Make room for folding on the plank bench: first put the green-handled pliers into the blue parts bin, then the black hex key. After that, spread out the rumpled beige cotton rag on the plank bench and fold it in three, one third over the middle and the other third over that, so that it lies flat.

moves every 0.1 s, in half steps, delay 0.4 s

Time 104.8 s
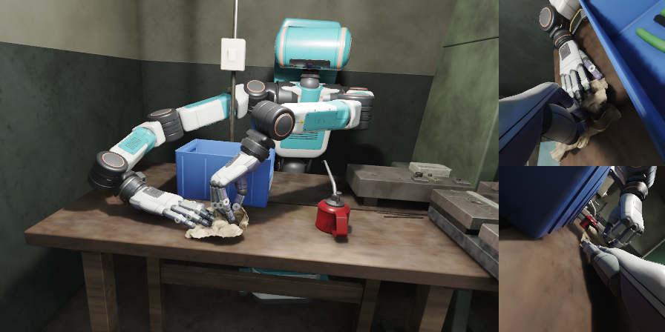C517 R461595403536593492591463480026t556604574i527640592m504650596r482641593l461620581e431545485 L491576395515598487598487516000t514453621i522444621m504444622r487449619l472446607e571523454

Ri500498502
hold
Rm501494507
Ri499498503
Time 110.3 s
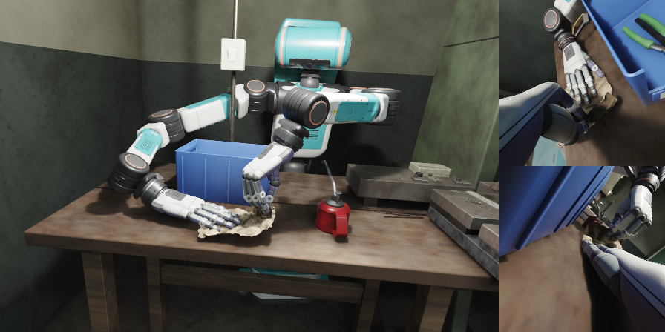C517 R473595401534594494592466483028t556604574i527642589m505653593r482644590l461620581e433546484 L509569394519598493597482516000t513453621i522444621m504444622r487449619l472447607e585519450

R499518501t501499500i500495506m499493508r500496505
R499520501i500496505m499492509r500495505
Rt500500501i500495505r500495506
R497522503i499494507m499491510
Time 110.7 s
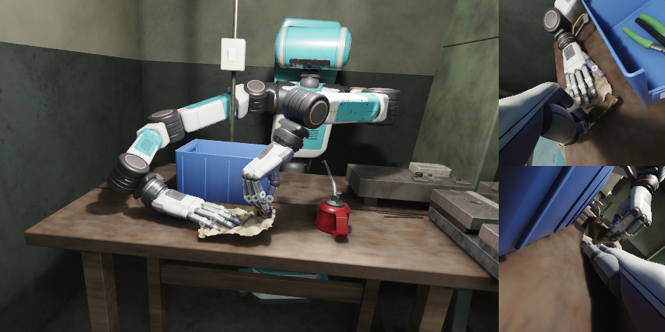C517 R474595401534594494592465483028t556604574i527642590m505652594r482643590l461620581e433546484 L509569394519598493597482516000t513452621i522444621m503444622r487449619l472447607e585519450

hold
R497522503i499493507m499490511r500494507
R497524503i500493508
Rm499489512
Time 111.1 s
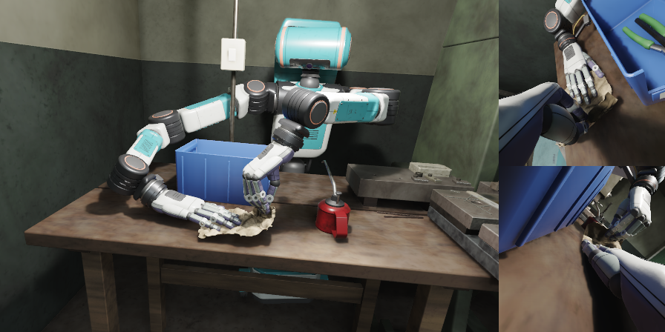C517 R474595401535593493592464483028t556604574i527642590m505652594r482643591l461620581e433547483 L509569394519598493597482516000t513452621i522444621m503444622r487449619l472447607e585519450

hold
Ri499493508m499489512r500494507
Rt499500501i499492509m499488512
Rm499488513r500494507
R497526503
Rt500499501m499488513r500494507
hold
Rt499499501m499487513
Ri500492509m499487513r500494507
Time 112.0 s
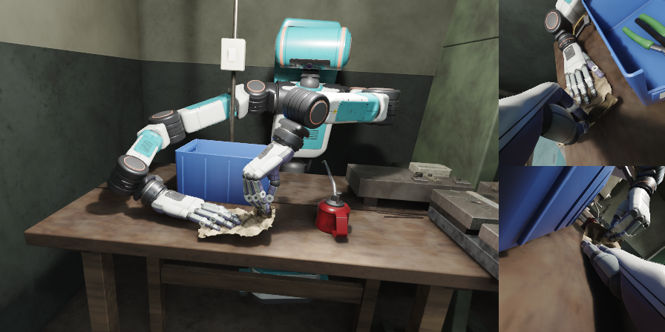C517 R474595401536593492591463483027t556604574i527641591m504651595r482642592l461620581e433547484 L509569394519598493597482516000t513452621i522444621m503444622r487449619l472447607e585519450

Rt500500501
Rm499487513
Ri499492509
Rm499487513r500494506
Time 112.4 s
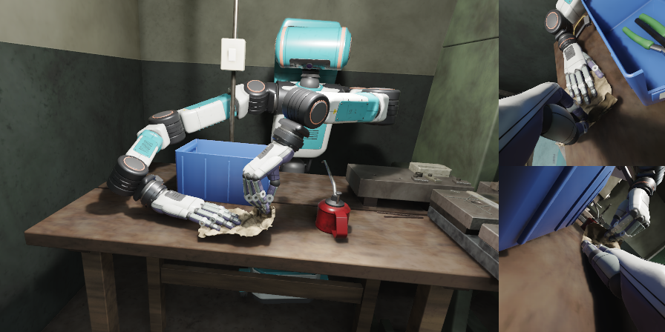C517 R474595401537593492591462484027t555604575i527641592m504651596r482642593l461620581e433547484 L509569394519598493597482516000t513452621i522444621m503444622r487449619l472447607e585519450

Rt501500500
hold
Rt501500500m499487514
hold
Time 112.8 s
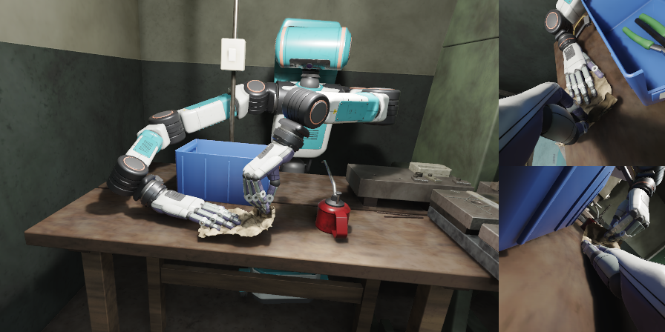C517 R474595401537593492591462484027t556604575i527640592m504650596r482641593l461620581e433547484 L509569394519598493597482516000t513452621i522444621m503444622r487449619l472447607e585519450

Rt499500500i499491508m499486514
L496500499
Rm499488512 L489496500
R496528504 L480492501497500500500
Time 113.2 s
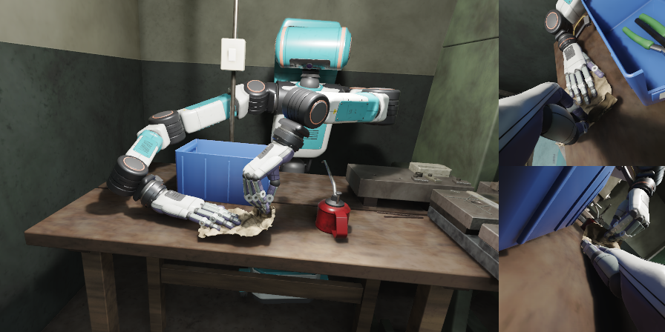C517 R474595401537593492591462484027t557603575i527640592m504650596r482641593l461620581e433547483 L509569394519598493597482516000t513452621i522444621m503444622r487449619l472447607e585519450

Ri499491509m499487512 L472490501496500499500
Rm499486513 L465494503496502499500
L462500503496502499500
Ri499491510r500495505 L466508501496500499500
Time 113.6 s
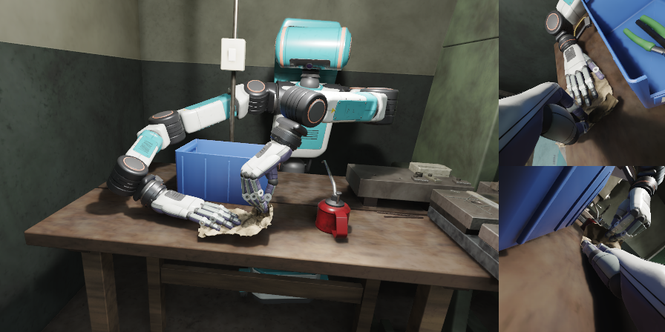C517 R474595401537592492591462484026t556604575i527639592m505650597r482641593l461620581e433547484 L508568394519598493597482516000t513452621i522444621m503444622r487449619l472447607e584519450

L472514501496500502500
L477518501
Ri499492509r501496505 L483522501
Rm499486514 L486522500
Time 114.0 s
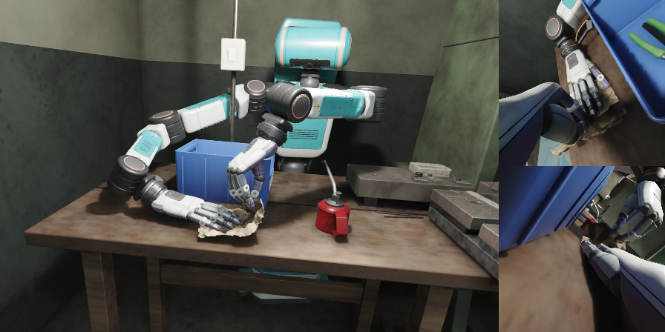C517 R474595401537593492591462484026t556603575i527639592m504650597r482641593l461620581e433547484 L500568395520597489597482515000t513452621i522444621m503444622r487449619l472447607e577518452

L489518500500500503500
Ri500492509 L491512497
Ri500493508 L497508497
hold
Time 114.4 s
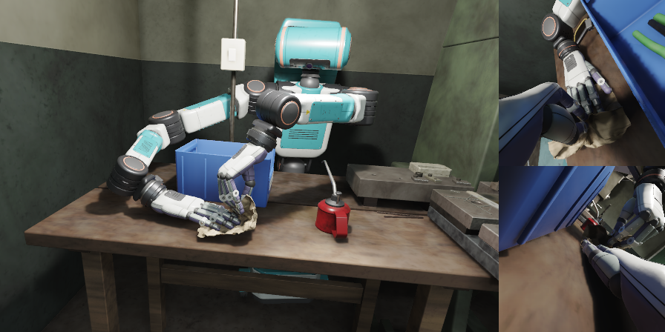C517 R474595401537593492591462484026t556603575i527640593m504650596r482641593l461620581e433547484 L496571395519597488597483516000t513452621i522444621m503444622r487449619l472447607e573520453

Ri500493507r500496505
hold
Ri500494507 L499500499
Rt500501500i500492508
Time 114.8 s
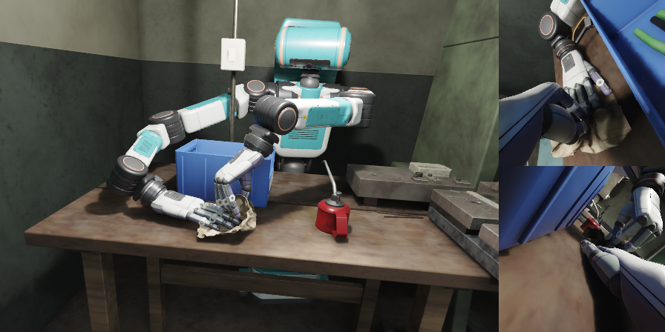C517 R474595401537593492591462484027t556604575i527640592m504650596r483641593l461620581e433547484 L494574395518598488597484516000t513452621i522444621m503444622r487449619l472447607e571522454

Rm499485515r500496504
hold
hold
hold
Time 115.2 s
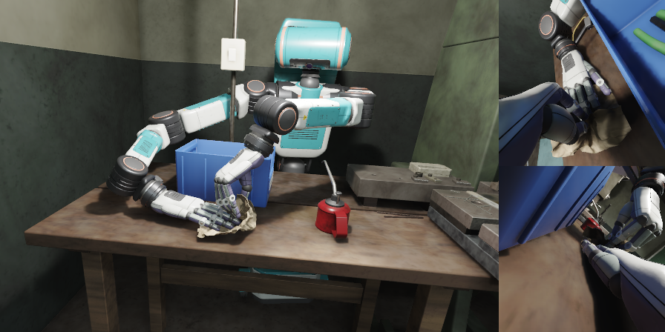C517 R474595401537593492591462483027t556604575i527640592m504650596r483642593l461620581e433547484 L494574395518598488597484516000t513452621i522444621m503444622r487449619l472447607e571522454

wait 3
Ri499492509
hold
Ri499492508
hold
Ri500492508 Lt505480489i498512496m501505498r500498500l500498500
Lt504496496i499502499m501497499r500493500l499491501
Ri500492509m499484514 Lt502516500i500490501m500489500r500484500l499487501
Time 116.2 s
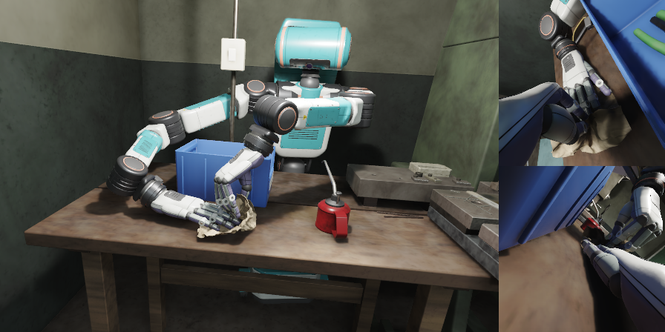C517 R474595401537593492591462483026t556604574i527640592m504650596r482641593l461620581e433547484 L494573395518598488597484516000t513452621i522444621m503444622r487449619l472447607e571522454

Lt503522501i500491501m500491500r500483500l500486501
Rm499484515 Lt503524502i500485501m500489501l500489500
Rm499483515 Lt500512501m500494501l501493500
Ri500492508m499484515r500497504 Li499487500
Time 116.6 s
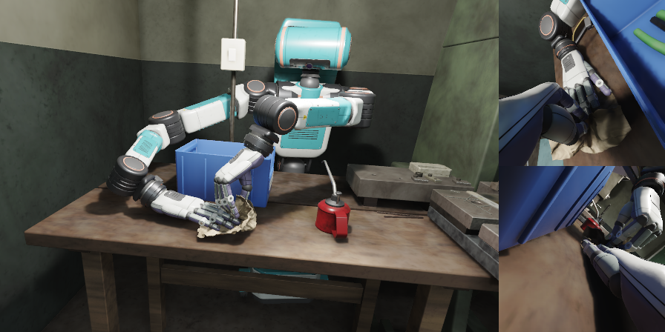C517 R474595401537593492591462483026t556604574i527640592m504650596r482641593l461620581e433547484 L494573395518598488597484516000t512454621i521444621m504442622r487445620l472442607e571522454

Rm500483516 Li499487501
L499502499t500499500i500487501
L500502497i500487502
L500498497i500488502
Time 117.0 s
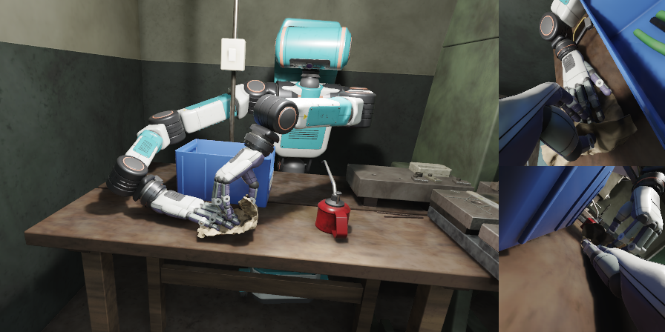C517 R474595401537592492591462483026t556604574i527640592m504650596r482641593l461620581e433547484 L494573395518598488597484516028t515476622i521436622m504430623r487430620l472428608e571522454

L500494497501500501500i500488502
L501488499503500503500
R499528504 L501480499i501494500
L503470497503498503500i501502500
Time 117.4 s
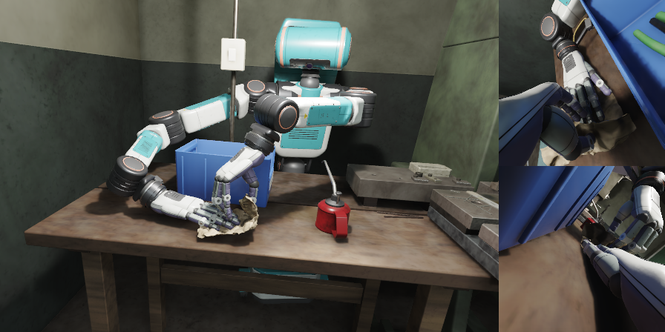C517 R474595401537592492591462483026t556604574i527640592m504650596r483642593l461620581e433547484 L495573395518598488597484516030t515475622i521431622m504430623r487430620l472428608e571522454

Rm499483516 L503464497i500508500
Ri499493508 L503466497504500501500i500508500e499476504
L501470499504500501500i500506499
Rr500496503 L501474499503500503500
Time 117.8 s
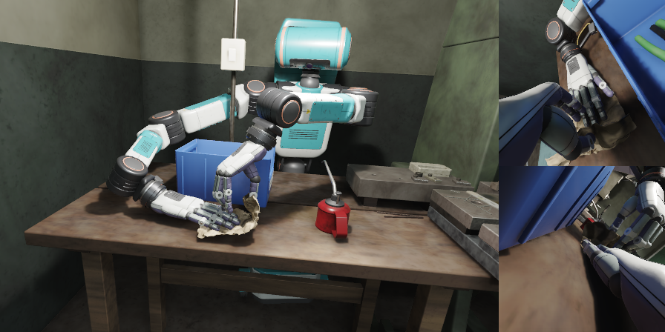C517 R474595401537592492591462483026t556604574i527640592m505650596r483641593l461620581e433547484 L495570395517598489598485515035t515475622i521421624m504430623r487430620l472428608e572520454

L503482497
Rm500483517 L503492497
hold
Rm500482517r500496505
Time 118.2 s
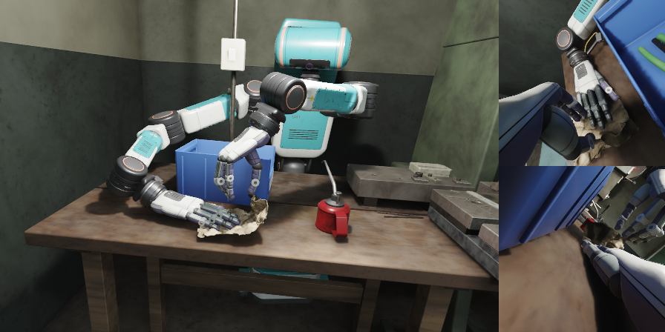C517 R474595401538592492591462483026t556604574i527640592m504650596r482642593l461620581e433547484 L495562395515598491598486516031t515475622i521429623m504430623r487430620l472428608e572516454

Rm500481517r500495505
Ri500493507m500481518r500496505
Rm500482516r500497504
Rm500484515r500497505
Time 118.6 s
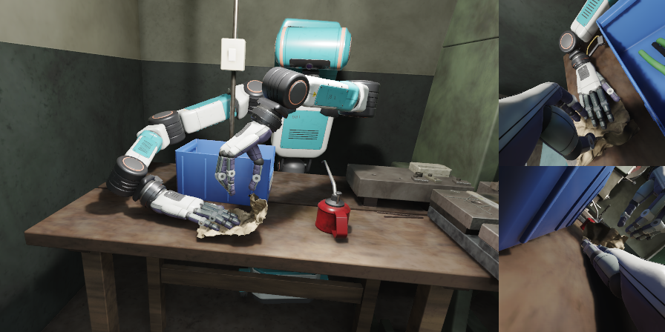C517 R474595401537592492591462483026t556604574i527640592m504650597r482641592l461620581e433547484 L496559395514599492598487516030t515475622i521430623m504430623r487430620l472428608e573515454

Rr500498503 L499502499
Rm500483515 L497504497
Rr500498502
Rr500498502
